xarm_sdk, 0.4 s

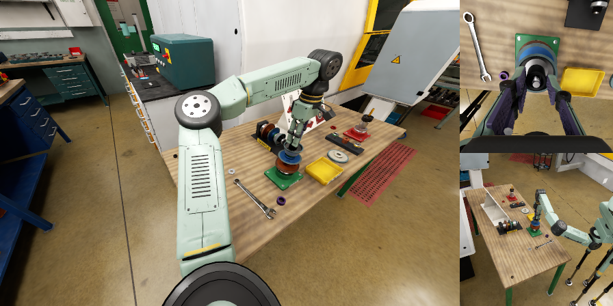R 678 -313 217, 0 0 -100, 52 -86 0, 31. Base. Head -7 41. Camera 240 -10 557, 75 -9 -66, -12 -99 0
arm.set_servo_cartesian([677.9, -313.2, 216.8, 179.9, -0.2, 31.2])
arm.set_gripper_position(217)
base.move(0.0, 0.0, 0.0)
head.move(-6.7, 41.2)

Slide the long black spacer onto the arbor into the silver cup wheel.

arm.set_servo_cartesian([677.8, -313.3, 203.5, 179.9, -0.1, 31.2])
arm.set_gripper_position(184)
base.move(0.0, -0.2, 0.0)
